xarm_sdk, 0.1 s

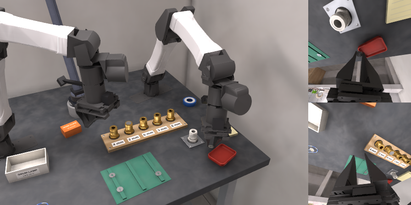R 240 -66 124, 4 2 -100, -47 88 0, 28. L 477 219 50, 19 -18 -96, 67 74 -1, 17. Camera 860 -290 607, -67 50 -55, 61 80 -1
right.set_servo_cartesian([240.4, -66.1, 124.1, -179.9, 2.8, -151.7])
right.set_gripper_position(320)
left.set_servo_cartesian([477.1, 218.6, 50.4, -179.5, 15.3, 137.8])
left.set_gripper_position(194)

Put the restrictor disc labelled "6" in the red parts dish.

right.set_servo_cartesian([240.4, -65.9, 124.1, -179.9, 2.8, -151.6])
right.set_gripper_position(318)
left.set_servo_cartesian([495.7, 235.8, 47.4, -179.5, 15.6, 138.0])
left.set_gripper_position(171)
